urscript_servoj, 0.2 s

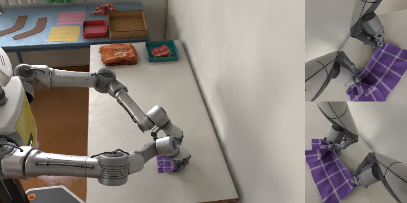R joints 88 34 -110 79 70 -33 59, 772 -67 28, -11 -4 -99, 91 39 -12, 0, tips 17 42 135, 20 55 136, 6 53 136, -11 51 131. L joints 68 29 -74 77 47 -64 48, 771 61 27, -8 17 -98, -94 32 13, 0, tips 17 -42 135, 23 -54 136, 7 -54 136, -11 -51 131. Torso joints 675. Base. Camera 498 -952 1288, 12 73 -68, 99 -14 2
servoj([1.5412, 0.5850, -1.9249, 1.3740, 1.2232, -0.5723, 1.0246]) # right
rq_move(255) # right
set_thumb([0.017, 0.042, 0.135]) # right
set_index([0.020, 0.055, 0.136]) # right
set_middle([0.006, 0.053, 0.136]) # right
set_ring([-0.011, 0.051, 0.131]) # right
servoj([1.1868, 0.5013, -1.2930, 1.3395, 0.8215, -1.1160, 0.8322]) # left
rq_move(255) # left
set_thumb([0.017, -0.042, 0.135]) # left
set_index([0.023, -0.054, 0.136]) # left
set_middle([0.007, -0.054, 0.136]) # left
set_ring([-0.011, -0.051, 0.131]) # left
set_torso([0.675])
set_base([0.000, 0.000, 0.0000])

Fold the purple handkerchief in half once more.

servoj([1.5404, 0.5780, -1.9229, 1.3569, 1.2384, -0.5746, 1.0151]) # right
set_thumb([0.016, 0.043, 0.132]) # right
set_index([0.024, 0.058, 0.135]) # right
set_middle([0.007, 0.064, 0.135]) # right
set_ring([-0.012, 0.064, 0.132]) # right
servoj([1.1897, 0.4970, -1.2922, 1.3223, 0.8277, -1.1092, 0.8203]) # left
set_thumb([0.016, -0.043, 0.132]) # left
set_index([0.026, -0.061, 0.136]) # left
set_middle([0.006, -0.065, 0.136]) # left
set_ring([-0.011, -0.067, 0.133]) # left
set_base([0.000, 0.000, -0.0002])
